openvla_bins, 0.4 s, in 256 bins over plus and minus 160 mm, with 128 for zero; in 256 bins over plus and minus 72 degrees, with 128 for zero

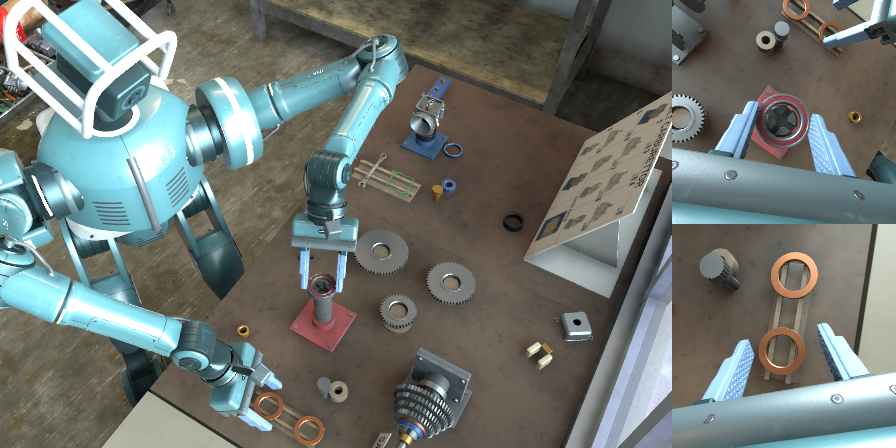R -117 313 1185, 50 60 63, -18 78 -60, 66. L -25 105 1219, -6 94 34, -99 -9 7, 51. Base. Camera 1172, 0 -61 -79

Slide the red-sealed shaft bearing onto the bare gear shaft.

128 128 128 128 128 128 154 128 148 154 128 128 128 97 128 128 128
